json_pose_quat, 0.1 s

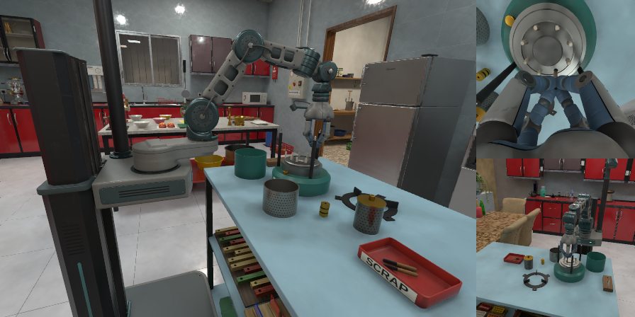R 650 -52 181, 0 0 -100, 100 10 0, 2, tips 0 -10 156, 11 0 157, 0 11 157, -10 0 157. Base. Camera 72 -758 374, 33 90 -29, 94 -34 2
{"arm": {"position": [0.650, -0.052, 0.181], "rotation": [0.001, 0.671, 0.741, 0.001], "gripper": 0.002, "thumb": [0.000, -0.010, 0.156], "index": [0.011, 0.000, 0.157], "middle": [0.000, 0.011, 0.157], "ring": [-0.010, 0.000, 0.157]}, "base": [0.000, 0.000, 0.000]}

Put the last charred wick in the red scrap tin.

{"arm": {"position": [0.649, -0.057, 0.223], "rotation": [0.002, 0.671, 0.742, -0.001], "gripper": 0.000, "thumb": [0.000, 0.002, 0.150], "index": [-0.010, 0.000, 0.144], "middle": [0.000, -0.008, 0.144], "ring": [0.010, 0.000, 0.144]}}
